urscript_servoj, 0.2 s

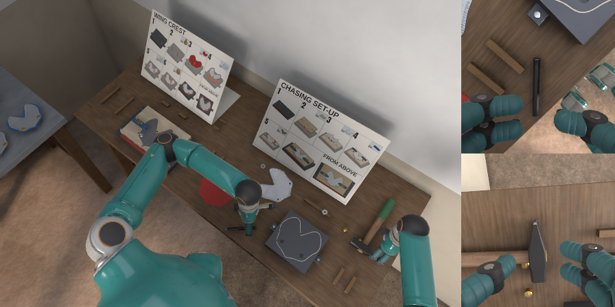R joints 86 68 -73 77 94 -84 -151, 551 -349 108, 0 0 -100, -100 2 0, 40, tips 0 -29 146, 12 28 147, -12 28 147. L joints 83 39 -61 116 -97 100 -48, 365 38 115, 0 -1 -100, -77 -64 1, 24, tips 0 21 129, 12 -20 131, -12 -20 131. Torso joints 469. Base. Camera 61 -163 1266, 35 31 -88, 62 -78 -2
servoj([1.4932, 1.1840, -1.2743, 1.3476, 1.6412, -1.4709, -2.6385]) # right
rq_move(175) # right
set_thumb([0.000, -0.029, 0.146]) # right
set_index([0.012, 0.028, 0.147]) # right
set_middle([-0.012, 0.028, 0.147]) # right
servoj([1.4546, 0.6784, -1.0617, 2.0250, -1.6928, 1.7373, -0.8454]) # left
rq_move(206) # left
set_thumb([0.000, 0.021, 0.129]) # left
set_index([0.012, -0.020, 0.131]) # left
set_middle([-0.012, -0.020, 0.131]) # left
set_torso([0.469])
set_base([0.000, 0.000, 0.0000])

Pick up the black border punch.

servoj([1.4947, 1.1833, -1.2748, 1.3501, 1.6400, -1.4714, -2.6354]) # right
servoj([1.3923, 0.6967, -1.1007, 2.0521, -1.7632, 1.6946, -0.8517]) # left
rq_move(205) # left
set_thumb([0.000, 0.022, 0.129]) # left
set_middle([-0.012, -0.020, 0.130]) # left
set_base([0.000, 0.000, 0.0001])
